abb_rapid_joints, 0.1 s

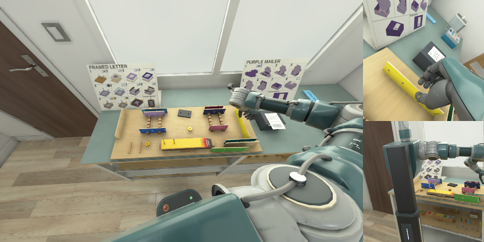R joints 52 80 -78 107 42 -91 128, 407 -497 901, 2 -7 -100, -5 -100 7, 14, tips 15 32 125, 21 61 125, 4 61 125, -13 62 122, -28 64 109. Torso joints 757. Base. Head -18 56. Camera 120 -28 1466, 53 -17 -83, -31 -95 0
MoveAbsJ [52.3,80.4,-77.6,106.6,41.6,-90.9,128.2], vmax, fine, tool0;
g_MoveTo 14.0;
Set_thumb [14.9,32.1,124.6];
Set_index [21.0,60.9,125.0];
Set_middle [3.9,61.3,125.3];
Set_ring [-12.8,61.6,121.6];
Set_little [-27.9,63.8,108.8];
Set_torso [756.7];
Set_base [0.0,0.0,0.0];
Set_head [-18.3,56.0];

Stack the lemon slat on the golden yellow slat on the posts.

MoveAbsJ [50.6,78.1,-78.6,102.4,39.5,-91.1,130.8], vmax, fine, tool0;
g_MoveTo 14.6;
Set_thumb [14.9,31.9,124.6];
Set_ring [-12.7,62.2,121.6];
Set_little [-27.8,63.3,108.8];
Set_base [0.0,-0.2,0.0];
